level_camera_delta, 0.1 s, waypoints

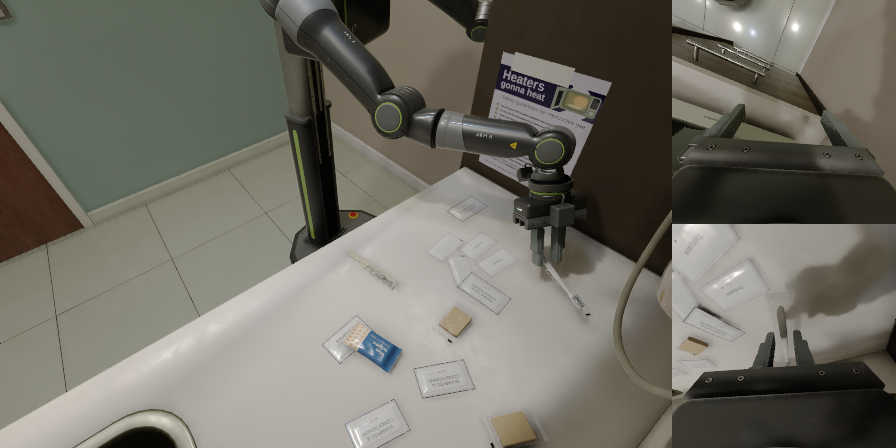R 357 559 449, 8 90 -42, 99 -1 17, 25. L 681 526 1129, 0 100 0, 59 0 81, 110. Camera 616, -6 70 71, 100 8 0

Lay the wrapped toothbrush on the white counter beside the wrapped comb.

R500495500500500501498 L500500500500500500500
